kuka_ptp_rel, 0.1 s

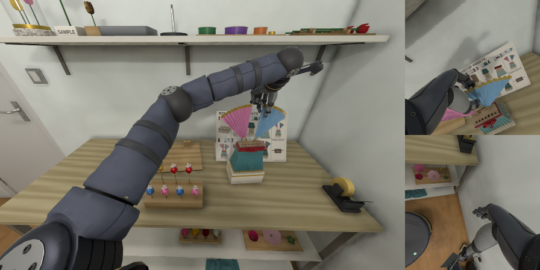R joints -49 84 63 131 86 -96 50, 331 -380 166, -41 11 -91, 88 -24 -42, 96, tips 15 -12 123, 21 106 124, 4 106 125, -13 107 122, -28 104 102. L joints 111 17 -87 63 63 -95 81, 697 135 361, 14 -5 -99, -79 -61 -8, 22, tips 15 -28 125, 24 -65 125, 6 -66 125, -10 -40 66, -22 -39 60. Torso joints 633. Base. Head 34 32. Camera 125 50 567, 70 48 -52, 56 -83 0

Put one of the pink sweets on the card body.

L: PTP_REL {A1 1.01, A2 -0.55, A3 0.57, A4 -1.36, A5 0.28, A6 -0.72, A7 -1.21}
L: GRIP(22.3)
